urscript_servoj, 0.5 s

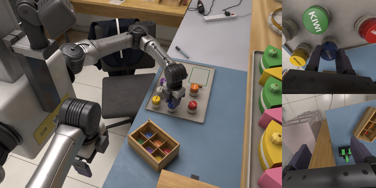R joints 109 40 -77 129 -63 99 -87, 340 -131 303, 0 0 -100, 0 100 0, 94. L joints 67 67 -73 114 80 -90 -72, 456 355 66, 0 0 -100, 89 -46 0, 37. Torso joints 213. Camera 592 -395 877, -26 66 -71, 94 34 -3
servoj([1.8943, 0.6946, -1.3506, 2.2517, -1.1027, 1.7329, -1.5168]) # right
rq_move(0) # right
servoj([1.1778, 1.1623, -1.2824, 1.9813, 1.4003, -1.5647, -1.2502]) # left
rq_move(155) # left
set_torso([0.213])

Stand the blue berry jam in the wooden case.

servoj([1.8933, 0.6969, -1.3513, 2.2530, -1.1041, 1.7333, -1.5183]) # right
servoj([1.3170, 1.1204, -1.2258, 2.0541, 1.5274, -1.7308, -1.1361]) # left
rq_move(184) # left
